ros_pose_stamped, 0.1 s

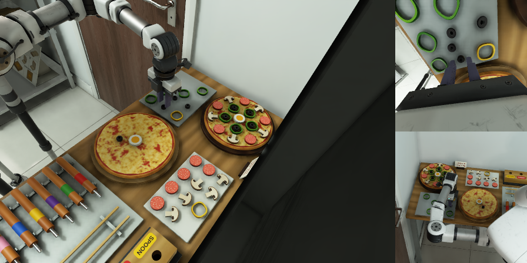R 705 3 46, -1 0 -100, 65 -76 -1, 26. Base. Camera 669 -612 674, 17 59 -79, 98 -14 11
pose: {position: {x: 0.7050, y: 0.0031, z: 0.0458}, orientation: {x: -0.938, y: -0.346, z: 0.004, w: 0.002}}
gripper: {position: 0.0260}
base: {forward: 0.0000, left: 0.0000, turn_left: 0.000}

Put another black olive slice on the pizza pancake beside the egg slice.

pose: {position: {x: 0.7050, y: 0.0030, z: 0.0448}, orientation: {x: -0.938, y: -0.346, z: 0.004, w: 0.003}}
base: {forward: 0.0001, left: 0.0001, turn_left: 0.000}
